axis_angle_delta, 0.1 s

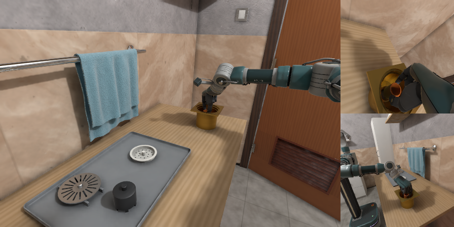R 494 -619 81, -2 -4 -100, 66 -75 2, 18, tips 15 25 124, 15 70 125, 6 45 63, -10 43 56, -22 42 51. Base. Camera 245 181 418, 45 -80 -40, -87 -50 2

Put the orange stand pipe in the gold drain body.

position: 0.0 0.0 -1.0; rotation: -0.24 -0.91 -0.33 0.1; gripper: 0.2; thumb: 0.1 1.4 -0.3; index: 0.2 -1.4 -0.3; middle: 0.0 0.0 0.0; ring: 0.0 0.0 0.0; little: 0.0 0.0 0.0
base: 0.0 0.0 0.0
